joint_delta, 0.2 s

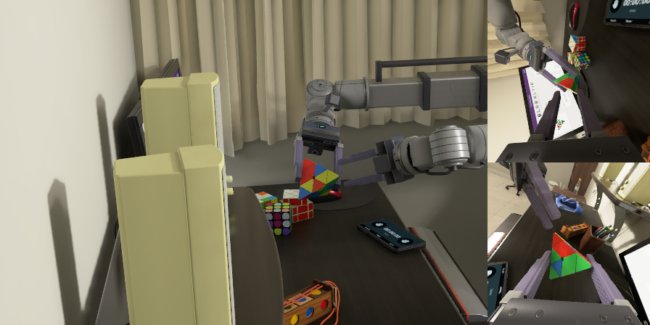R joints 3 102 102 59 -84 77, 689 -3 163, 15 84 -51, 97 -2 25, 69. L joints 6 6 32 63 -56 11, 637 59 196, 64 -67 -38, -20 33 -92, 32. Torso joints 547. Camera 888 1553 726, -3 -95 -32, -100 5 -5

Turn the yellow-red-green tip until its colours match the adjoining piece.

R505502502518486336494 L537512512545408611500
